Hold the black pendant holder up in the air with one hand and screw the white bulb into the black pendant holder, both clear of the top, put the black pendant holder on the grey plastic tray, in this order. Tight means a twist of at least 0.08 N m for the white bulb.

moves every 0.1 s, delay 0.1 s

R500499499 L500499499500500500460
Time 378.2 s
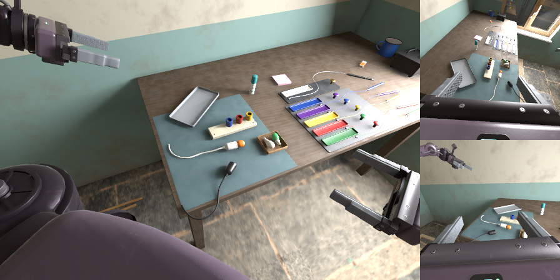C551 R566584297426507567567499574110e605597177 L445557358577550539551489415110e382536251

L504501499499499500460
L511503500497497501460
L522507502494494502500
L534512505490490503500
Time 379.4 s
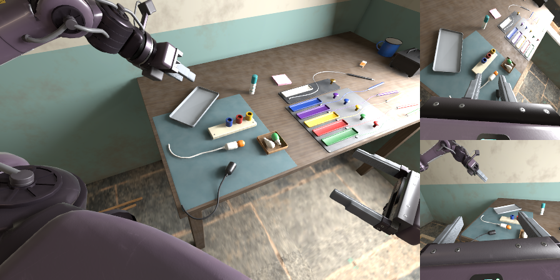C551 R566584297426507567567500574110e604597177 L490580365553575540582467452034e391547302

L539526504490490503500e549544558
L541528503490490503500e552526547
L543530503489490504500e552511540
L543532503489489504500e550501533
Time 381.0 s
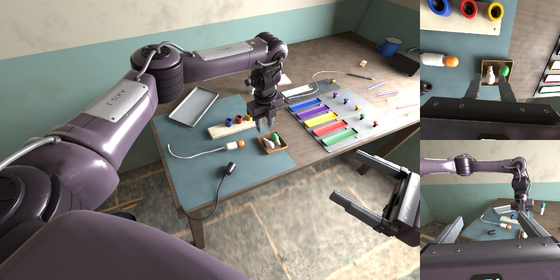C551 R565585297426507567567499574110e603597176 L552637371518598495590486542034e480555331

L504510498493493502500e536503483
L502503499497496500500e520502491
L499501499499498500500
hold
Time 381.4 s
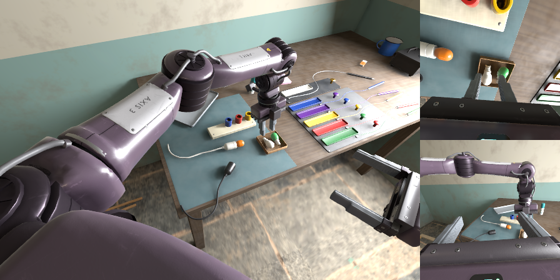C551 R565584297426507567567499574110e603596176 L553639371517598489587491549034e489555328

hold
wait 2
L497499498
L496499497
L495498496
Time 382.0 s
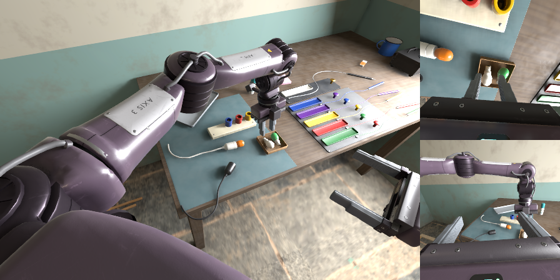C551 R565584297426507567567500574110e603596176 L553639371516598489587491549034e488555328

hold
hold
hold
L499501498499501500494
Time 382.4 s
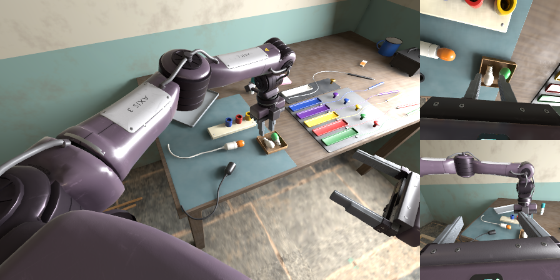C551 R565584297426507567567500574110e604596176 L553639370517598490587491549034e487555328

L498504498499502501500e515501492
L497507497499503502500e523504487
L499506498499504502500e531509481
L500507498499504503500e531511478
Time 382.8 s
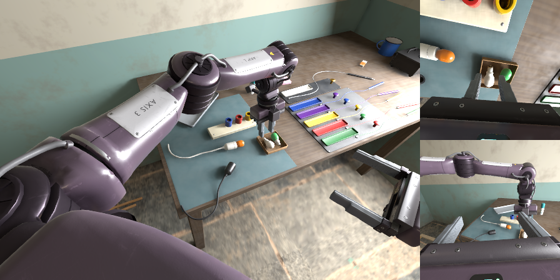C551 R565585297426507567567499574110e603597176 L553642370514598487589493546031e496557323

L500504499499505503494e525512480
L501502499499505502500
L499505498499505502500
L496507497499503502500
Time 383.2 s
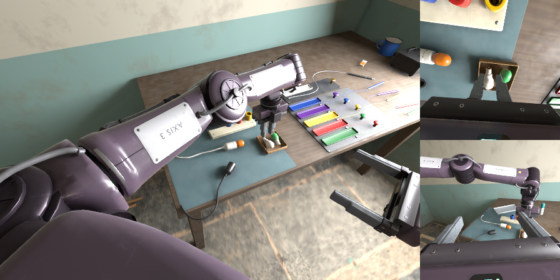C551 R565584297426507567567500574110e603596176 L554644371509598484592498539021e502559318

L497507495499502501500
L498509495e499504500
L499511496500500500497e499504500
L498509497500500499497
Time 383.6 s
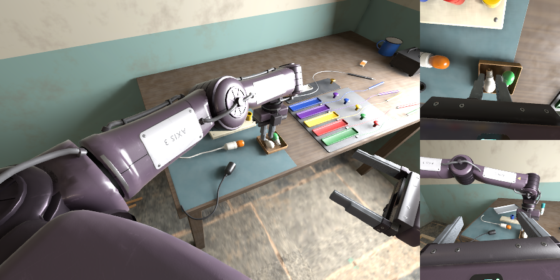C551 R565584297426507567567500574110e603596176 L554648370507598483593500537021e502561318

L498506497
L497503497
hold
hold
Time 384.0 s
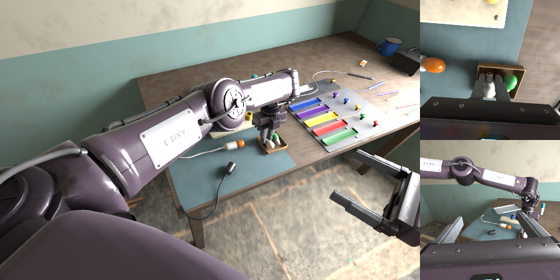C551 R565584297426507567567500574110e603596176 L554651369507598483593499537018e502562318

L498498499501500500494
hold
L498499498
hold
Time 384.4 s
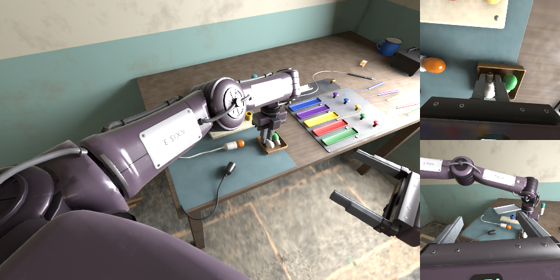C551 R565584297426507567567500574110e603596176 L554650369507598483593499537016e502561318

L497499498500500500494
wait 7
R500500503500501500460 L498493499
R502501508500502499460 L498486500500499499500
R504503514499502499460 L497476500501498497500
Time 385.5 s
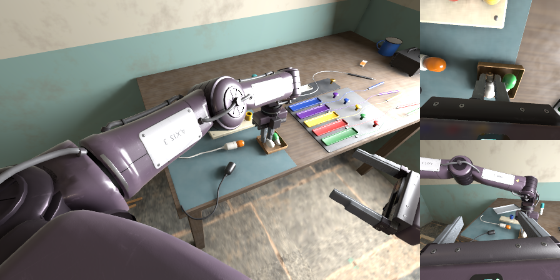C551 R566585299427507568568499573109e604597177 L554648370508598484593499537016e502560318

R506504518499503499500 L497468498502497495500e476470521
R507503518499504499460 L498465496503497493500e460469528
R506503516499503499462 L500466495505496491500e452480526
R506503515499503499500 L502466494505496490500e454487521
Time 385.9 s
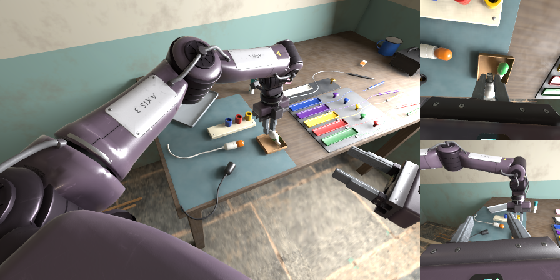C551 R569587306430509571571500570052e605598183 L555634369519598490590487542016e484548330

R508504518499504499500 L505462491506495488500e453487515
R510504521499504499500 L508458488508493486500
R510504522499504498500 L509457485508493485500
R509505522498504498500 L510460482508493484500
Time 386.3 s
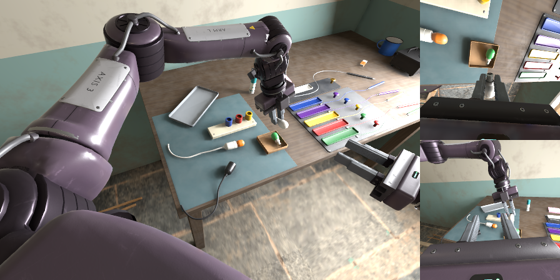C551 R574588316435512575575500566042e607598191 L558615365538592504581464547016e462542335

R509505523498504499500 L512465479508493484500
R508505523499505499500 L513468477508493484500
R507505523499505499500 L515473475508493485500
R505505523498505499500 L515477474508493485500
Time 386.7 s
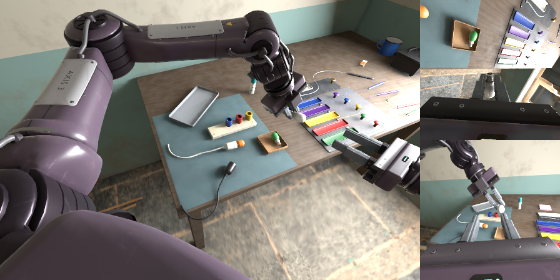C551 R578591326440514578579500561042e608599199 L565601355558579521563440549016e450543336

R502504520498505498500 L514483477507494487500
R500503515499505498500 L511489482505495490500
R499501509 L507493488503497494500
R498500504 L503497494502499497500
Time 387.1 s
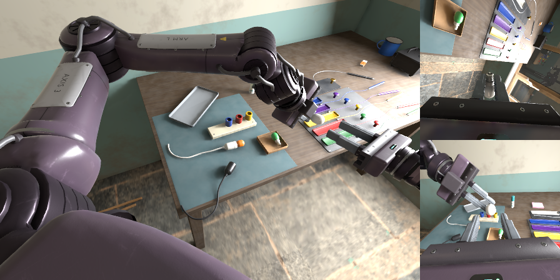C551 R578593334445517582583500556042e607600205 L570596347567567532549428548016e449545336

R499499500500501500500 L500499497
hold
R499499499
hold
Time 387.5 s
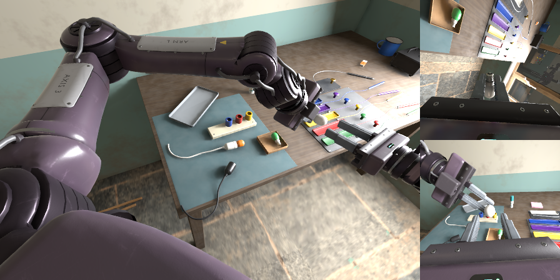C551 R578593334446517582583500555042e607600205 L570595347568566532549427548016e449545336

hold
hold
L500500500
R498498498 L501500500
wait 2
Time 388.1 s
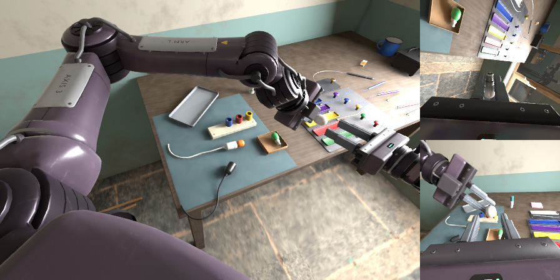C551 R578592334446517582583500555042e607600204 L571596347567566532549427548016e449545336

hold
R497501504498499499500
R494501510497499498500
R490501515498499498500
R488503516498499499500
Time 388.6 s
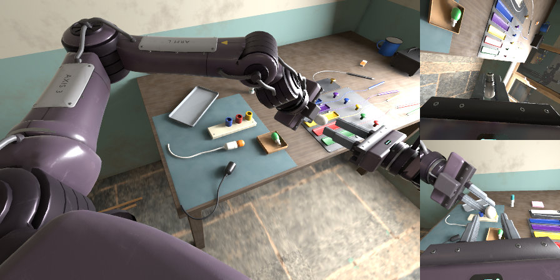C551 R577593337445520581583500556042e607599210 L571596347567566532549427548016e449545336

R489503515
R490502512
R494501507
R497500502500500500500
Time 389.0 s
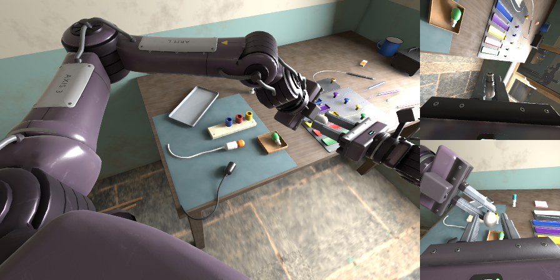C551 R572595343444522580582500557042e606599215 L571596347568566532549427548016e449545336

hold
hold
R499499499500500500493
hold
L499499499
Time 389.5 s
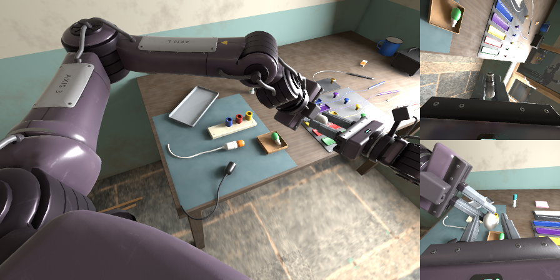C551 R572595344444522580582500557042e606599216 L570596347568566532549427548016e449545336

R499499499500500500493
hold
R500499499500500500493
hold
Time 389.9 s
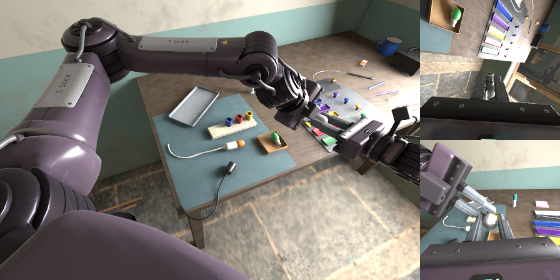C551 R572595344444522580582500557026e606599216 L570596347568566532549427548016e449545336

R499499499500500500493
hold
R499499499500500500493
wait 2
L499499499500500499520
hold
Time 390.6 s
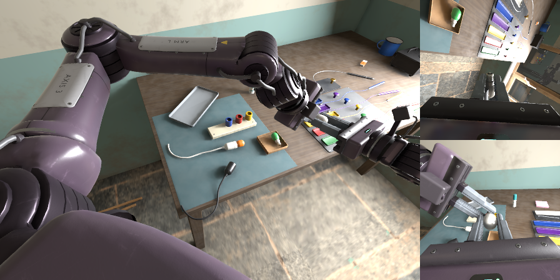C551 R572595344444522580582500557025e606599216 L570596347568566532548427548016e449545336

hold
hold
hold
hold
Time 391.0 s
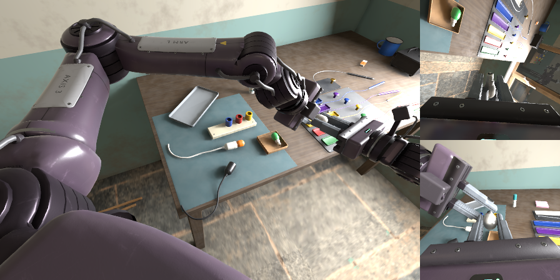C551 R572595344444522580582501557025e606599216 L570596347568566532548427548036e449545336

hold
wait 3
L495500504
L490501509500499500500
L484502512498496501500
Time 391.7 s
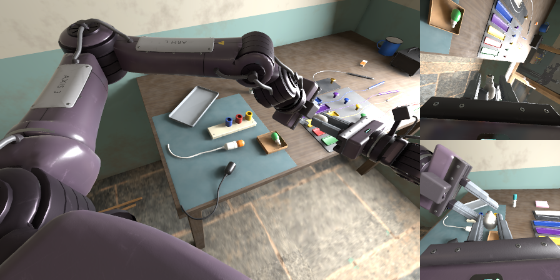C551 R572595344444522580582501557025e606599216 L568596349568566533548427548036e446546336

R499499499501500499500 L480502514496493501500
R499499499502500498500 L480503511493489501500
R499500499502499497500 L480505506491485501500
R500500499503499496500 L481506503491484501500
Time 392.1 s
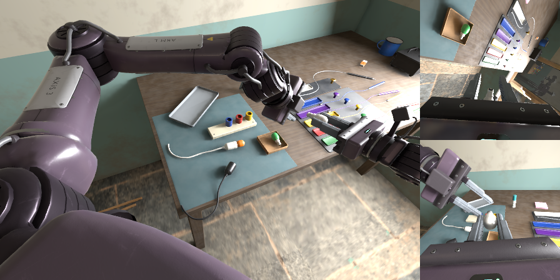C551 R572595344444522580582497557025e606599216 L560598354561570536540433563036e443546335

R500499499503499495500 L481508501491484502500
R500499498503499495500e498499503 L480509499491483502500
R500499498503499496500 L480509498491483502500
R499500499503498496500 L479511497490484502500
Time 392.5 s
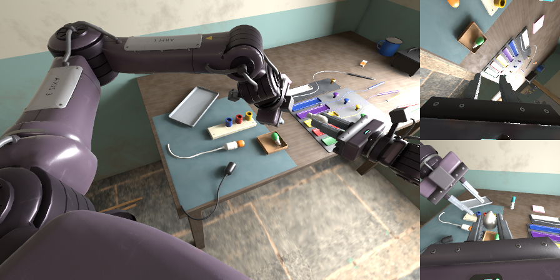C551 R572595344445522580580489558025e606600215 L551603354549577540523444580036e443547335

R499499499503498496500 L479512496490484502500
R500499499503499496500 L479513495491483502500
R500499499503499496500 L480513494491484502500
R499499499503499495500 L480513493490484502500e503497500
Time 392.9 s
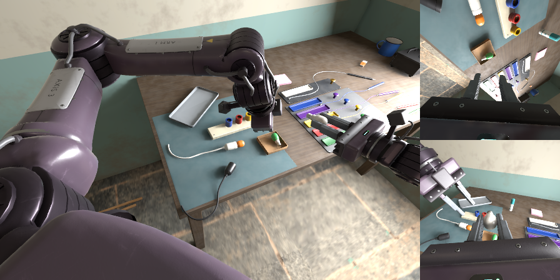C551 R572595344444522580578481560025e607599215 L542608353537584539502457590036e443548335

R499499499503499495500 L479514492490484502500e503491500
R499499499503499496500 L480515492491484501500e501486499
R499499499503499496500 L481515492491483501500e503485499
R499500499503499496500 L481515491490483502500e504487499
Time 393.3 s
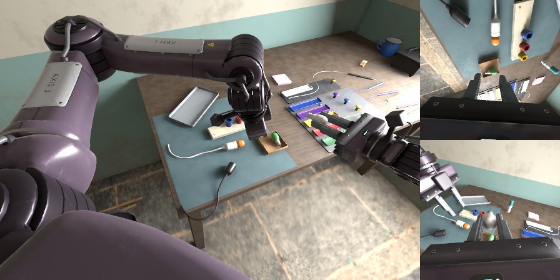C551 R572595344444522580575473560025e607598215 L534615350526590534479471593036e443542335

R500499499503499496500 L482516491490484502500e504489499
R500499499503499496500 L483516491491484502500e503497500
R499499499503499496500 L484516491491484502500e503503501
R499499499503499496500 L485517491490484502500e503501501
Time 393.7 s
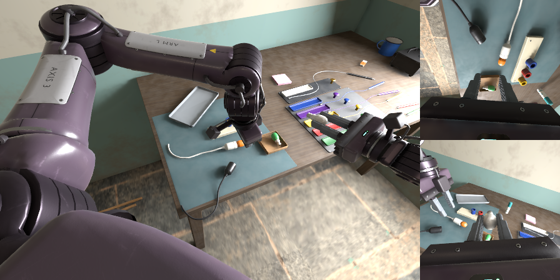C551 R572595344444522580573466560025e608598215 L526623346516595526457483589036e444540335

R499499499503499496500 L486516491490483501500e504498500
R499499499503498496500 L488516491491483501500
R499499499503498495500 L489516492491484502500
R500499499503499495500 L491516493490484502500
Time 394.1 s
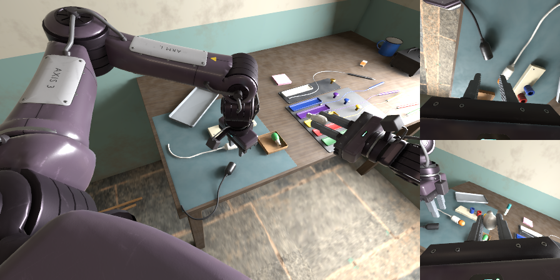C551 R572595344444522580569458560025e608597215 L521630342508599514435494576036e445541335

R500499499503499496500 L493515493490484501500
R500499499503499496500 L494514494491485501500
R499499499503499496500 L495513495492486501500
R499499498503499496500 L498510496494489501500
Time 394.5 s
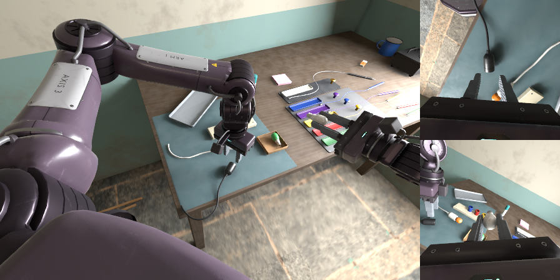C551 R572595344444522580565451558025e609596215 L518637340504600502419503559036e445546335

R499499498503499496500 L499506497495492501500
R499500499503499496500 L499503498
R499500499503499496500
hold
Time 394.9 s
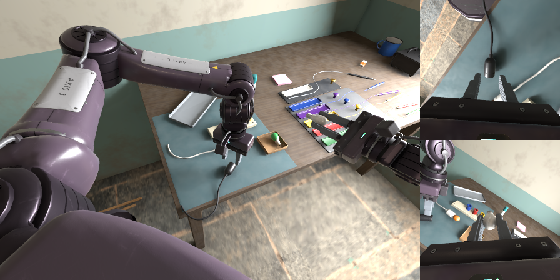C551 R572595344444522580561445557025e609596214 L518639340503600497415504553036e446548335

L500499499500499500500
R500499499
hold
hold
R499499499500500499500
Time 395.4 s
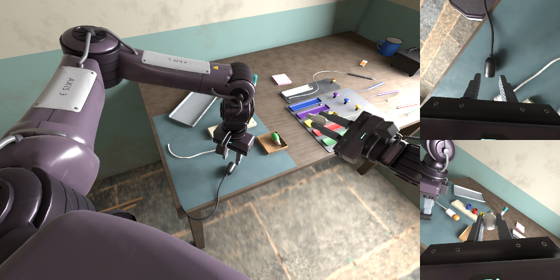C551 R572595344444522580560444557025e609596214 L518639340503600497415504552036e446548335

L499501498
L499505498
R500499499 L499509498
L500513498501501499500
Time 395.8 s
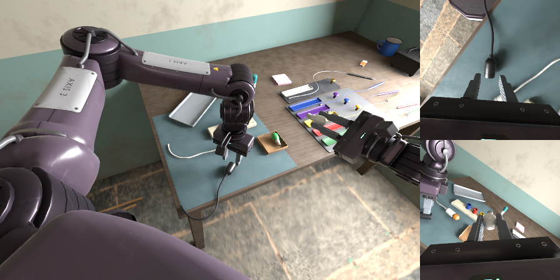C551 R572595344444522580560444557025e610596214 L518641339503600497415504552036e446549336

L500514499
L500514499e505504502
L500513499
L500511499
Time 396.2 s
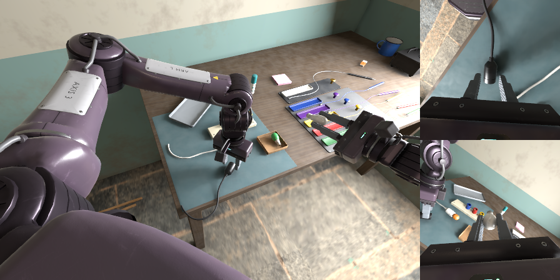C551 R572595344444522580560444557025e610596214 L518647339504600498415505553036e447551336

L499508499
L499504499
L500502499
hold
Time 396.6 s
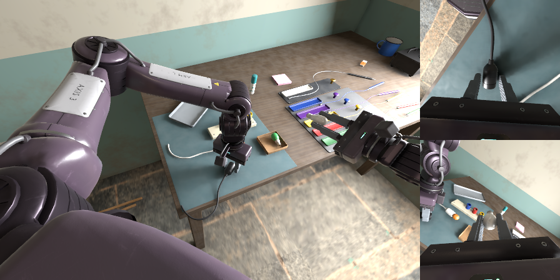C551 R572595344444522580560444557025e610596214 L518651339504600498415505553036e448552336

hold
L499499499500500500464
hold
hold
hold
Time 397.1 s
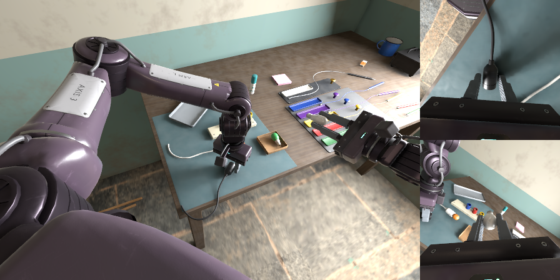C551 R572595344444522580560444557025e610596214 L518651339504600498415505553027e448552336

hold
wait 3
L500492499
L500483499
L500471500
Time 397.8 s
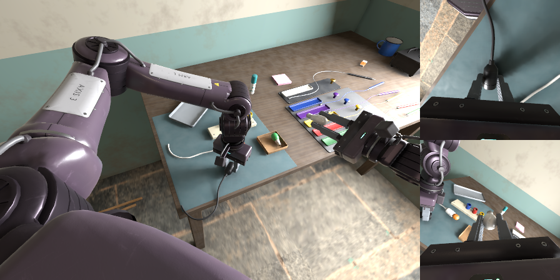C551 R572595344444522580560444557025e609596214 L519648339504600498415505553027e447551336

L500462500501501500500e499481499
L502459502503504500500e502470498
L504460504504508500500e504466497
L506466505506512499500e503470496
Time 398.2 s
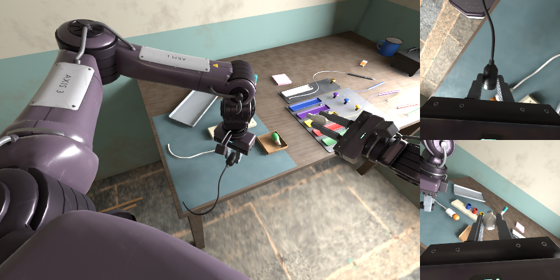C551 R572595344444522580560444557025e610595214 L520632340505600501418503557027e446539335

L507472507509515498500e502478496
L508476508510516498500e503483496
L510478509509516498500
L511480510509516498500
